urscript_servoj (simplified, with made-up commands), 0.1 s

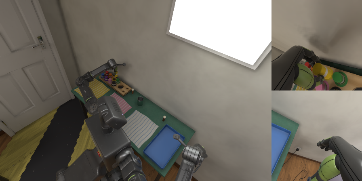R joints 30 119 3 118 114 -73 27, 337 -370 255, 0 0 -100, 100 0 0, 96, tips 15 -12 123, 21 106 124, 4 106 125, -13 107 122, -28 104 102. L joints 115 91 -90 103 -124 97 -119, 389 592 149, 4 6 -100, -51 -86 -7, 25, tips 15 -26 124, 24 -67 126, 6 -64 125, -10 -43 56, -22 -42 51. Torso joints 233. Base. Camera -120 -431 1076, 42 55 -72, 83 -56 5
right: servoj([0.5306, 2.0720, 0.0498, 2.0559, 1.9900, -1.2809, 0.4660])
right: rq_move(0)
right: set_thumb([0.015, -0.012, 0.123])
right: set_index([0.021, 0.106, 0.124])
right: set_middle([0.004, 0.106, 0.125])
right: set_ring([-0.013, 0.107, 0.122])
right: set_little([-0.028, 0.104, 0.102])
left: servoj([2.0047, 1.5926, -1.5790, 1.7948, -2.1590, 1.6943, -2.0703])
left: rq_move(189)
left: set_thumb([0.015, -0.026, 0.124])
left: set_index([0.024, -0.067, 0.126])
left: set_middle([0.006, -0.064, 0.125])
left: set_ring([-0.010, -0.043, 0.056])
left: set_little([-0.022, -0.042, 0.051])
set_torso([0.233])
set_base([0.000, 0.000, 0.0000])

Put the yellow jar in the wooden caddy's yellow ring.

left: servoj([1.9728, 1.6290, -1.5788, 1.7369, -2.1942, 1.6128, -2.1410])
left: rq_move(229)
left: set_thumb([0.016, -0.040, 0.120])
left: set_index([0.023, -0.058, 0.123])
left: set_middle([0.006, -0.059, 0.123])
left: set_little([-0.022, -0.042, 0.050])
